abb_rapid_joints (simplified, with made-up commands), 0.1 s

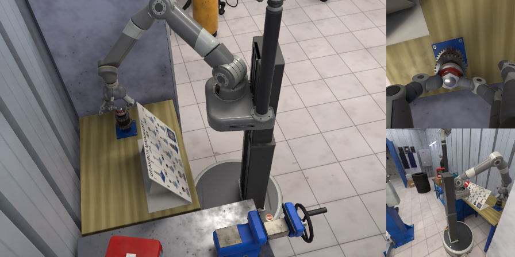R joints 39 51 34 98 -52 51 7, 611 -133 164, 0 0 -100, 99 -10 0, 24, tips 0 -25 158, 30 98 175, 0 22 160, -30 98 175. Torso joints 921. Base. Camera 199 1192 1513, 2 -65 -76, -100 3 -6
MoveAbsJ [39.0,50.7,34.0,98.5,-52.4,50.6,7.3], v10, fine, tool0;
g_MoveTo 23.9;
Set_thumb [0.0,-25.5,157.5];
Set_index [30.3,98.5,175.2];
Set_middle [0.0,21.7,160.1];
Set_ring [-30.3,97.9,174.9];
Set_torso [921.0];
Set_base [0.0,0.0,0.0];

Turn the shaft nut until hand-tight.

MoveAbsJ [36.3,49.4,30.4,98.7,-47.8,48.8,30.2], v150, fine, tool0;
g_MoveTo 8.9;
Set_thumb [0.0,-8.2,148.0];
Set_index [30.3,97.9,175.5];
Set_middle [0.0,-7.4,142.5];
Set_ring [-30.3,94.6,175.7];
Set_torso [921.9];
